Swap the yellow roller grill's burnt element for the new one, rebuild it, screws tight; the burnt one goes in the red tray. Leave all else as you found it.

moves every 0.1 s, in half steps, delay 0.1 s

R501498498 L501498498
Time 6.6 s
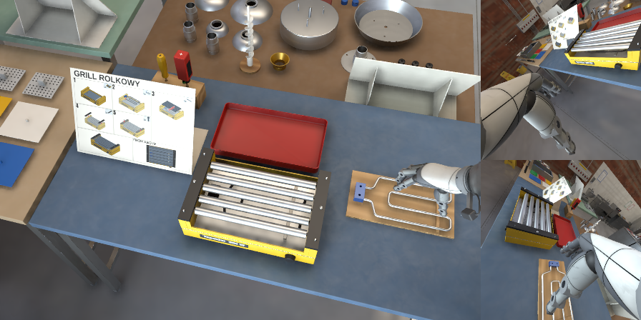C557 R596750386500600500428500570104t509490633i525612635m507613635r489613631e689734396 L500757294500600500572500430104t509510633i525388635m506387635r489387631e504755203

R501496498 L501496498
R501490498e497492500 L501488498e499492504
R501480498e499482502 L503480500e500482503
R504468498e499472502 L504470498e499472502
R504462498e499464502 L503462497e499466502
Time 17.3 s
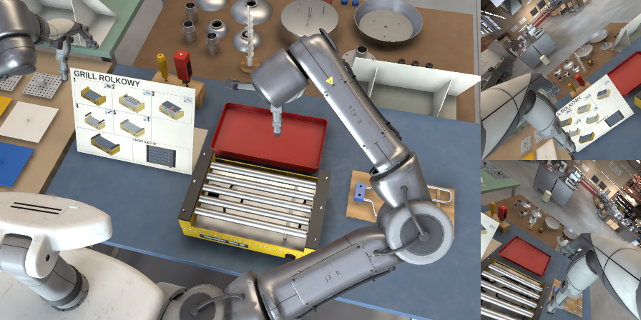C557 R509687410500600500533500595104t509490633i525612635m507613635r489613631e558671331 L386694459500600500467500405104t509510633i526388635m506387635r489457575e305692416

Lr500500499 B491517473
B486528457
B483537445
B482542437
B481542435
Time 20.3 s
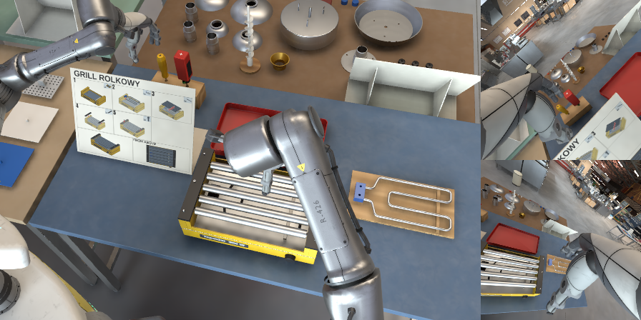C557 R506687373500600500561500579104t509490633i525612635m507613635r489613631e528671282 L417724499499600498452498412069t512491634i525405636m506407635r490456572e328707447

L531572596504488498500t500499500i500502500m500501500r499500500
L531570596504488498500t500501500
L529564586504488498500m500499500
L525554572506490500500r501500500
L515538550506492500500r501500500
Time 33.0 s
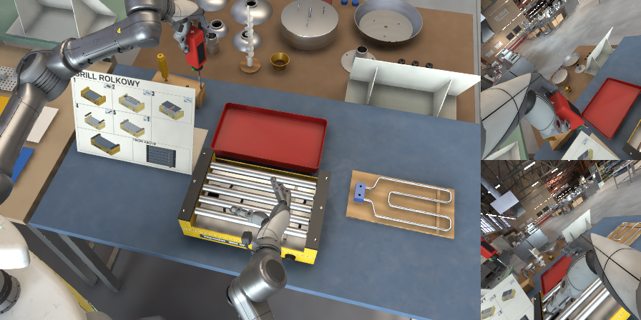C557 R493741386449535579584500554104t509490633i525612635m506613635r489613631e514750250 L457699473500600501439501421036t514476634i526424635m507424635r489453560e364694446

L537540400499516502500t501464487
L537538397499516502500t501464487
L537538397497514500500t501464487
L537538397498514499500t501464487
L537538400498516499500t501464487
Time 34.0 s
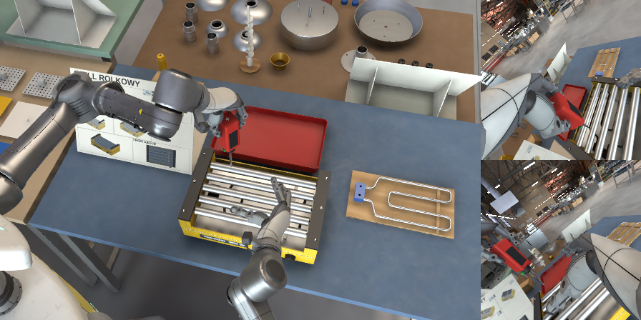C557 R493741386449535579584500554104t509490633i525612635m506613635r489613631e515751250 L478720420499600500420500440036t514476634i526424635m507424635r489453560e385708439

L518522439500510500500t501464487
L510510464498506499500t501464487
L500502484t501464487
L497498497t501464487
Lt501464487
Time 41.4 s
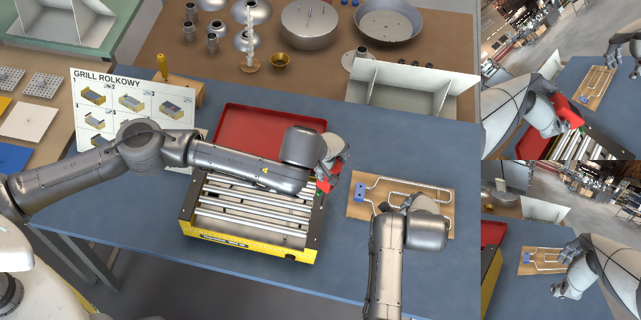C557 R583754376481597518568500573049t513518634i525583635m506584635r489584631e532699270 L539735399501600499430500429036t514476634i526425635m508424635r489453560e431697393

Lt502464487
Lt502464488i497517495
Lt502464488
Lt502464488
Lt503464488
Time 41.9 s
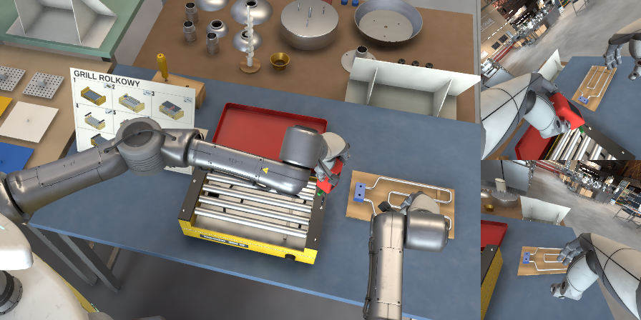C557 R583754376481597518568500573049t513518634i525583635m506584635r489584631e532698270 L539735399501600499430500428036t514476634i525424635m508424635r489453560e431696393

Lt503464487
Lt503464487
Lt503463487i498518495
L493496499t503463487
L491496498t503463487
Lt503463487
Lt503464487
Lt503464487
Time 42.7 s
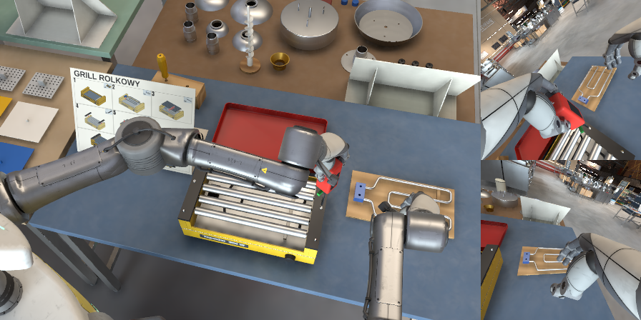C557 R583754376481597518568500573049t513518634i525583635m506584635r489584631e532698270 L539735399501600499430500428036t514476634i526424635m508424635r489453560e431696393

Lt503464487
Lt503464487
Lt503464487
Lt503464487
Lt503464487
Lt503464487
L496500499t503464487
L496506499t503464487
Re499506507 L496510499502502501500t503464487e505498488
L496510499t503464487e504496490
L494508498t503464487e502494491
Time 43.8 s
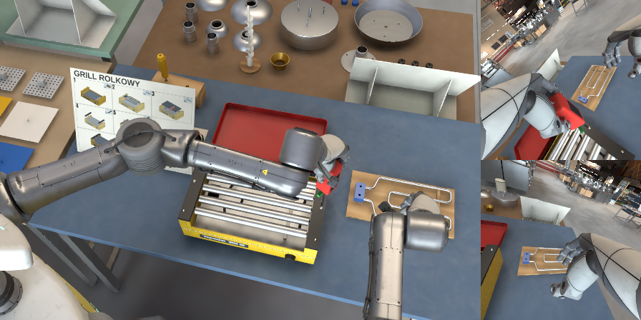C557 R583754376481597518568500573049t513518634i525583635m506584635r489584631e532698270 L539737399500600500430500429036t514476634i526424635m508424635r489453560e431696393

L494508498t503464487e504496490
L494508500t503464487e504498490
L494508500t503464487e502498491
L493510499t503464487e505498491
Lt503463487e506498490
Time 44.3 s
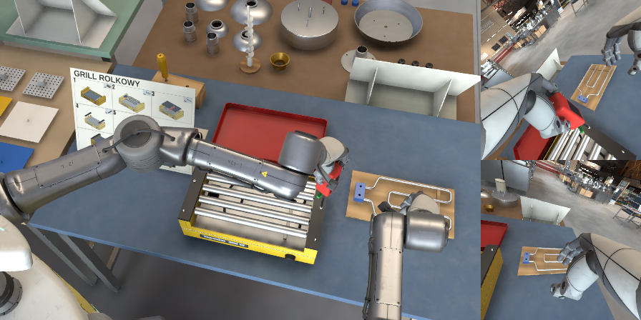C557 R583754376481597518568500573049t513518634i525583635m506584635r489584631e532698270 L539739399501600500429501429036t514476634i526425635m508424635r489453560e430694394

Lt503463487m498518493
Lt503463487e502496491
Lt503463487
L496508499t504463487e505498488
Lt504462487e506496487
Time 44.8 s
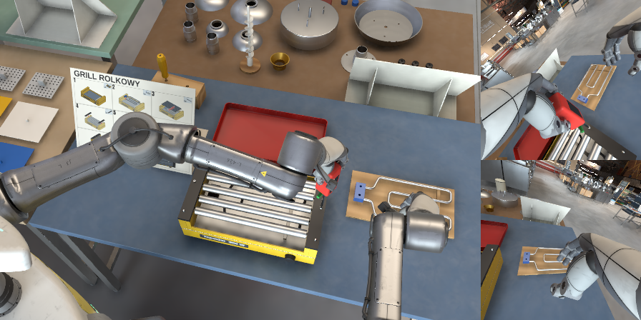C557 R583754376481597518568500573049t513518634i525583635m506584635r489584631e532698270 L539739399501600500429501429036t514476634i525424635m506424635r489453560e430691394

Lt504462487
Lt503462487e504498490
Lt503462487
Lt503462487e505498488
Lt503462487
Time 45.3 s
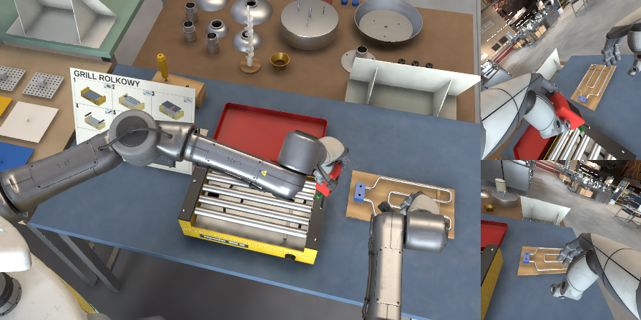C557 R583754376481597518568500573049t513518634i525583635m506584635r489584631e532698270 L539739399501600500429501429036t514476634i525424635m506424635r489453560e430688393

Lt503462487e505498488
L496510499t503462487
Lt503462487e506498487
L496510499t503462487
Lt503462487
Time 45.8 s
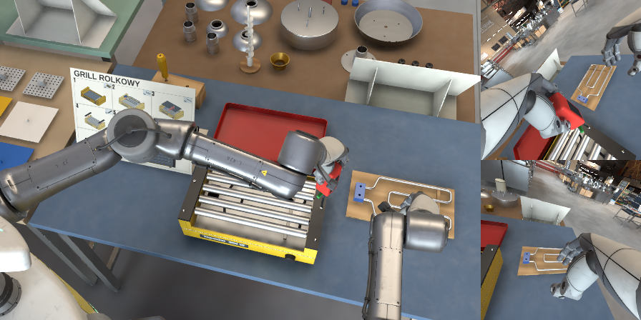C557 R583754376481597518568500573049t513518634i525583635m506584635r489584631e532698270 L539739399501600500429501429036t514476634i525424635m506424635r489453560e430684392

Lt503462487
L494510500t503462487
Lt503462487
Lt503462487
L496510499t503462487
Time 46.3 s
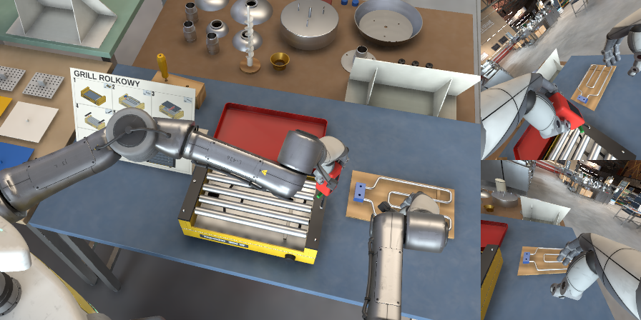C557 R583754376481597518568500573049t513518634i525583635m506584635r489584631e532698270 L539739399501600500429501429036t514476634i525424635m506424635r489453560e430684392

Lt503462487
L496510499t503462487
Lt503462487
Lt503462487
Lt503462487
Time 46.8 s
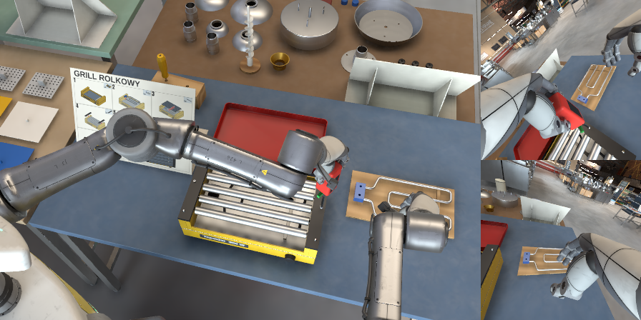C557 R583754376481597518568500573049t513518634i525583635m506584635r489584631e532698270 L539738399501600500429501429036t514476634i525424635m506424635r489453560e430684392

Lt502462487
Lt502462487
Lt502462487
L494508498t502462487
Lt502462487
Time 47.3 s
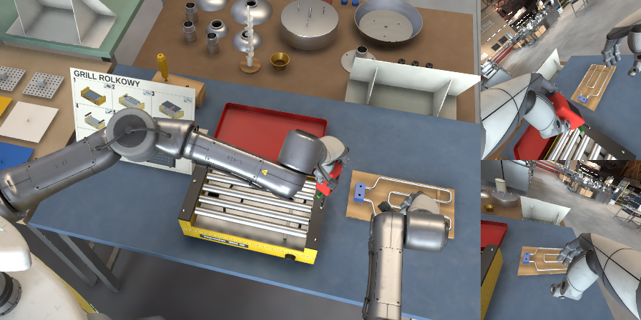C557 R583754376481597518568500573049t513518634i525583635m506584635r489584631e532698270 L539739399501600500429500429036t514476634i525424635m506424635r489453560e430684392

Lt502462487
Lt502462487
Lt502462487
Lt502462487
Lt502462487
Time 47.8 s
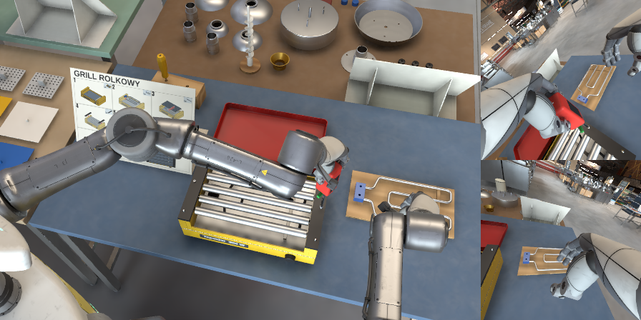C557 R583754376481597518568500573049t513518634i525583635m506584635r489584631e532698270 L539738399501600500429501429036t514476634i525424635m506424635r489453560e430684392

Lt502462487
Lt502462487
Lt502462487
Lt502462487
Lt502462487
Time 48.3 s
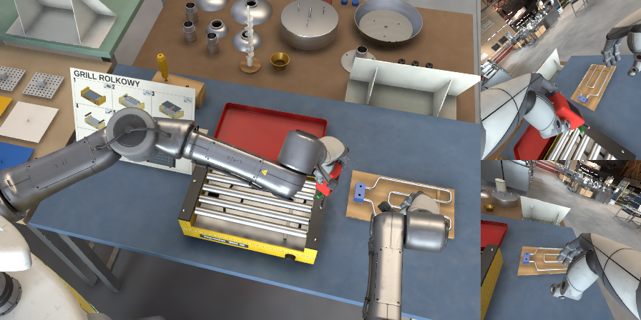C557 R583754376481597518568500573049t513518634i525583635m506584635r489584631e532698270 L539738399501600500429501429036t514476634i525424635m506424635r489453560e430684392

Lt502462487
Lt502462487
Lt502462487
Lt502462487
Lt502462487
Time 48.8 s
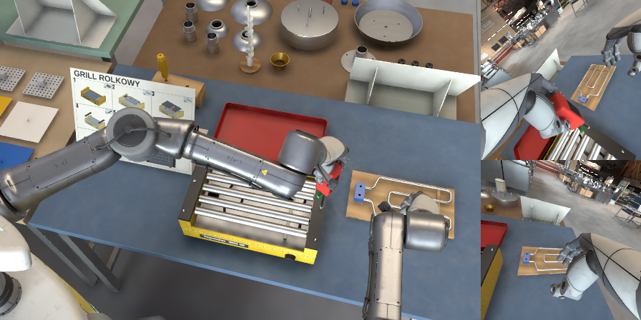C557 R583754376481597518568500573049t513518634i525583635m506584635r489584631e532698270 L539738399501600500429501429036t514476634i525424635m506424635r489453560e430684392

Lt502462487
Lt501462487
Lt501462487
Lt501462487
Lt501462487
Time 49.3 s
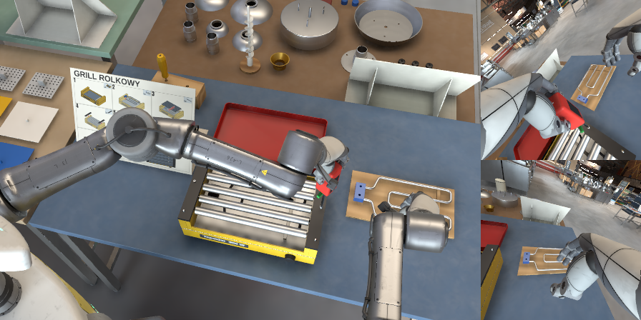C557 R583754376481597518568500573049t513518634i525583635m506584635r489584631e532698270 L539738399501600500429501429036t514476634i525424635m506424635r489453560e430684392

Lt501462487
Lt501462487
Lt501462487
Lt501462487
Lt501462487
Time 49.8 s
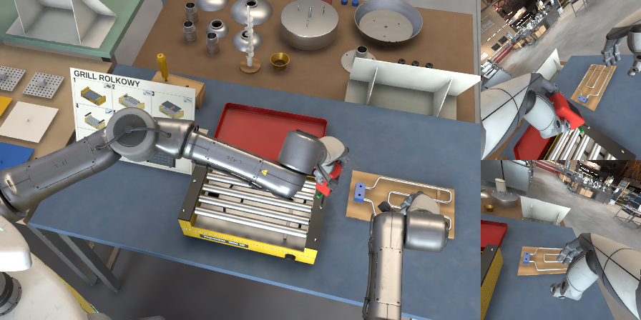C557 R583754376481597518568500573049t513518634i525583635m506584635r489584631e532698270 L539738399501600500429501429036t514476634i525424635m506424635r489453560e430684392

Lt501462487
Lt501462487m500518494
Lt501462487
Lt501462487
Lt501462487
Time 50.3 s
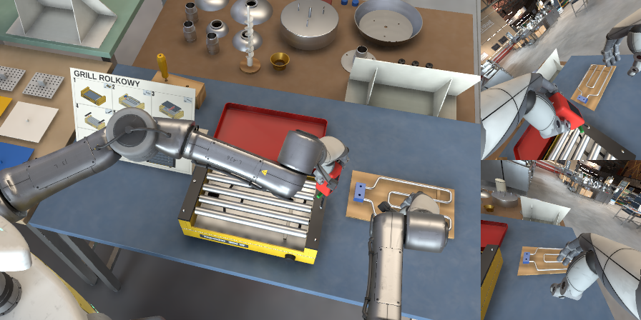C557 R583754376481597518568500573049t513518634i525583635m506584635r489584631e532698270 L539738399501600500429501429036t514476634i525424635m507424635r489453560e430684392

Lt501463487
Lt501463487
Lt501463487
Lt501463487
Lt501463487
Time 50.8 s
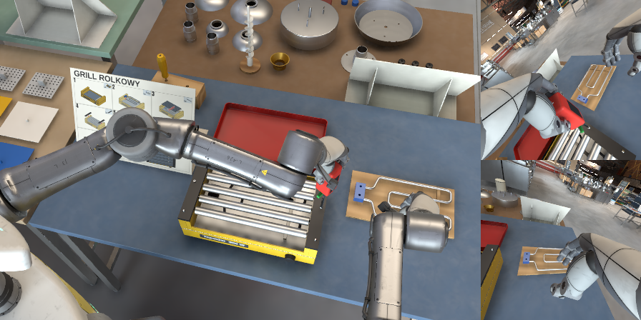C557 R583754376481597518568500573049t513518634i525583635m506584635r489584631e532698270 L539738399501600500429501429036t514476634i525424635m507424635r489453560e430684392

Lt501463487
Lt501463487
L494504500t501463487
L494494500t501463487
L496480499t501463487
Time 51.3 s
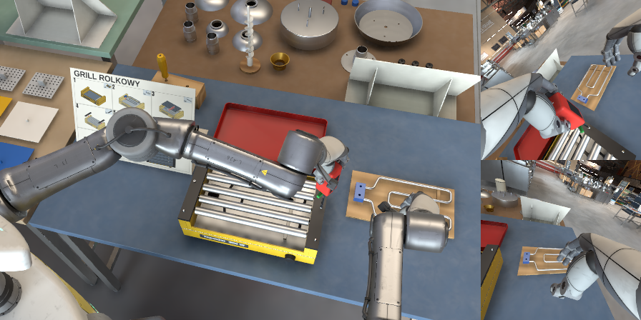C557 R583754376481597518568500573049t513518634i525583635m506584635r489584631e532698270 L539738399500600500429500429036t514476634i525424635m507424635r489453560e430684392

L493458499t501463487e502480486
R493496499498502499500 L483448501501498498500t501463487
R483498504498508499500 L459460507501494498500t500464487
R471504515496516499500 L434480515500490500500t500464487m499518493
R452514527491528498500 L410494525499486502500t500464488
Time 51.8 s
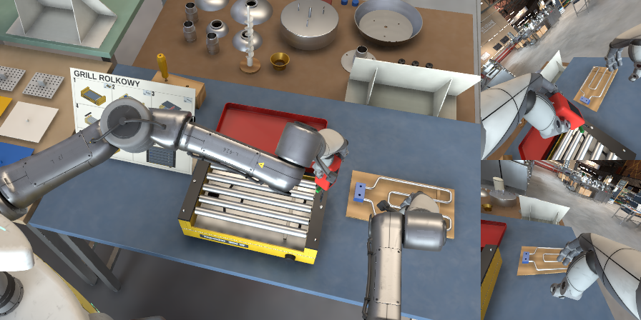C557 R582754376482597518570500571049t513518634i525583635m506584635r489584631e532698270 L536731400501600501431501428036t514476634i525424635m507424636r489453560e427677395

R435522541490540496500 L394500530499482502500t500464488e437466575
R424526548488548495500 L386502531499482502500t500464488e433466571
R420526550487552497500 L386500528499482502500t500464488e434474564
R418528548485554495500 L387500529499482502500t500464488e435478557
R417528550485554495500 L389500530499482502500t500464488e434480551
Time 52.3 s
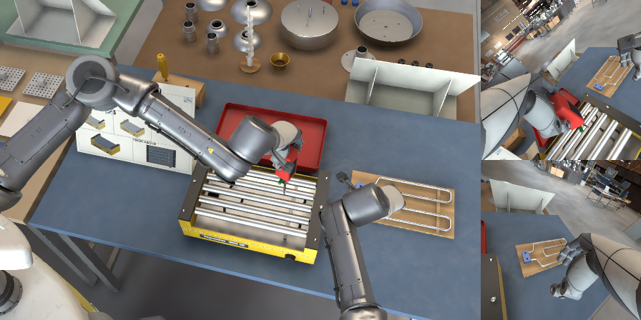C557 R566760387490599514591504540049t513518634i525583635m506584635r489584631e532702280 L510731407502600501442502418036t514476634i525424635m507424636r489453560e409667415

R417528553485554495500 L387502529499482504500t500464488e432482547
R417528553485552495500 L387502529499482504500t500464488e432484542
R423526549485550495500 L387502529499480502500t500464488e429486539
R432522542487544497500 L387500529499480502500t500464488e427490538
R448516529489532498500 L387500529499482504500t500464488e426490534
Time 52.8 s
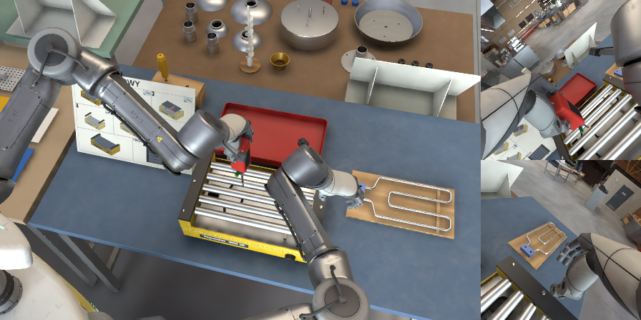C557 R546768400499600505600502492049t513518634i525583635m506584635r489584631e528710309 L481732414502600501457502410036t514476634i525424635m507424636r489453560e388661428

R467510516493520499500 L389502528499482504500t500464488e424490529
R483504507 L393504526500482503500t500464488e427496526
L404506522500484503500t500464488e432500523
L430508516500488503500t500464488e452504516
L457506510500492503500t500464488e474504509
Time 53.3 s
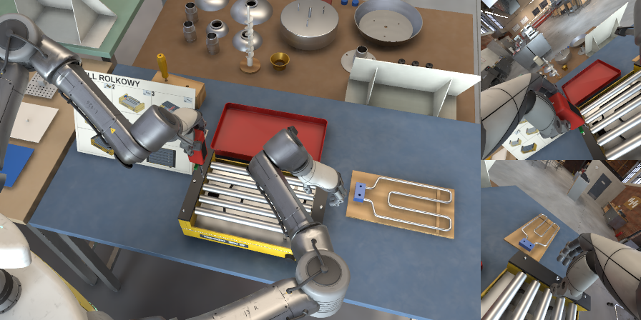C557 R539771404500600500597500475049t513518634i525583635m506584635r489584631e523713321 L452733422501600501472501404036t514476634i525424635m507424636r489453560e367659436

L479502506t500464488e490506505
Lt500464488e499502502
Lt500464488
Lt500464488
Lt500464488
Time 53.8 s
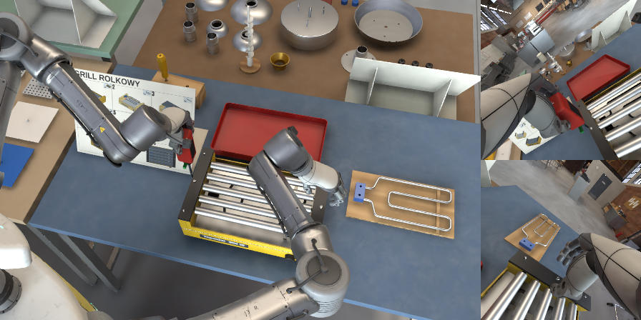C557 R539771404500600500597500476049t513518634i525583635m506584635r489584631e523713321 L447735423500600501475501403036t514476634i525424635m507424636r489453560e363659437

Lt500464488
L500498497t500464488
L503498497t500464488
Lt500464488
Lt500464488
Lt500464488
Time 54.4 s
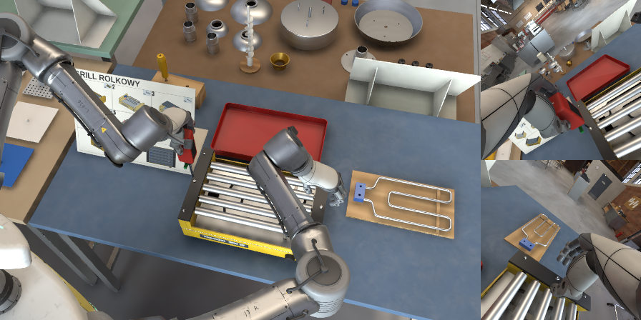C557 R539771404500600500597500476049t513518634i525583635m506584635r489584631e523713321 L447735423500600501475501403036t514476634i525424635m507424636r489453560e364659437

Lt500464488
Lt500464488
Lt500464488
Lt500464488
Lt500464488
Lt500464488
L497500497t500464488
L500506497498500499500t500464488
L500512497t500464488
L498512499t500464488
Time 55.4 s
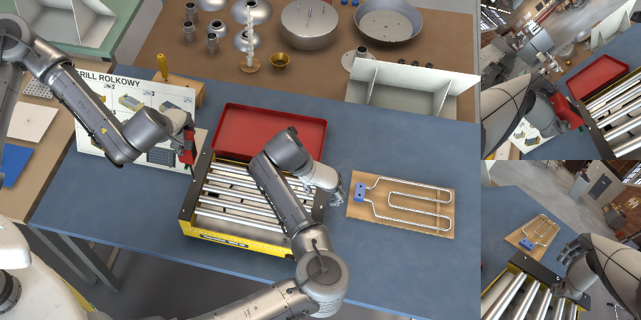C557 R539771404500600500597500476049t513518634i525583635m506584635r489584631e523713321 L448736423501600500475500403036t514476634i525424635m507424636r489453560e364660437

L497512497t500464488
L497510497t500464488
L497510497501500498500t500464488
L498508499t500464488
L498508499t500464488
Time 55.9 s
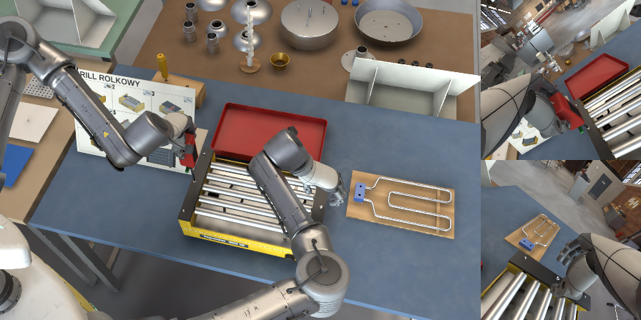C557 R539771404500600500597500476049t513518634i525583635m506584635r489584631e523713321 L448739423501600501475501403036t514476634i525424635m507424635r489453560e365662438

L497508500t500463487
Lt500463487
Lt500463487
Lt500462487
Lt500462487
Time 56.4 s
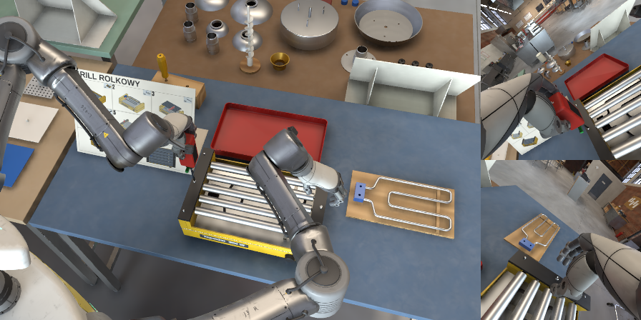C557 R539771404500600500597500476049t513518634i525583635m506584635r489584631e523713321 L448739423501600501475501403036t514476634i525424635m507424635r489453560e365663438

Lt500462487
Lt500462487
Lt500462487
L496508499t500463487
Lt500463487
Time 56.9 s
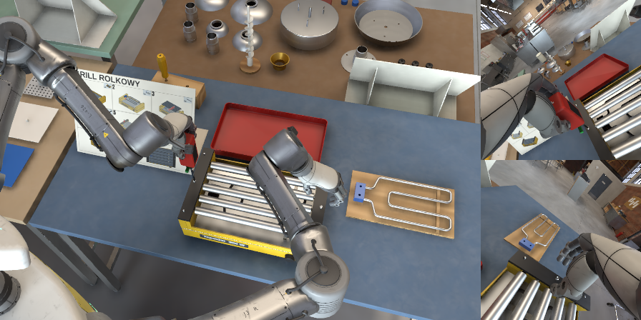C557 R539771404500600500597500476049t513518634i525583635m506584635r489584631e523713321 L448739423501600501475501403036t514476634i525424635m507424635r489453560e365663438

Lt500462487
L497508500t500462487
Lt500462487
Lt500462487
L496508499t500463487
